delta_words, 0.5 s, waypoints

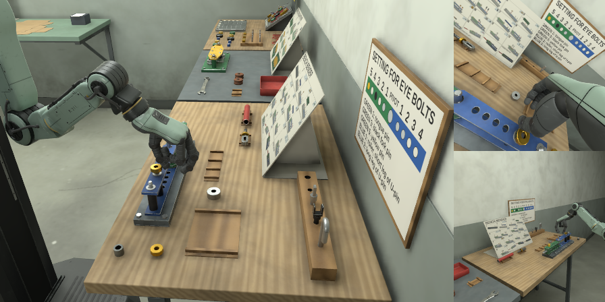R -142 506 799, 0 100 0, 100 0 -9, 31, tips 26 35 147, 31 85 150, 8 84 150, -13 49 79. Base. Camera 626, -1 50 86, 100 1 0

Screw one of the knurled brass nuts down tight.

R left 23 down 1 near 17 tipaway 1 open 7t489492501i500500500m500500500r500500499 B500500500
